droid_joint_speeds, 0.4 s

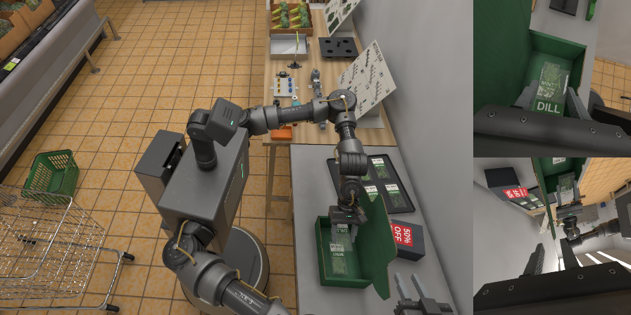R joints 105 24 -102 42 -65 83 32, 647 -154 1175, -21 92 -34, -98 -22 0, 32. L joints 101 23 -102 107 -48 3 -79, 524 7 979, 12 -51 -85, -97 -24 1, 55. Torso joints 709. Base. Camera 319 -451 1961, -22 57 -79, 96 29 -5

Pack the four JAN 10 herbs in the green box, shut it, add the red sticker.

[0.00, 0.00, 0.01, 0.00, -0.01, -0.01, 0.00, 0.71, -0.03, -0.22, 0.01, -0.27, 0.03, 0.08, -0.05, 0.53, 0.001, 0.000, 0.000, 0.000]
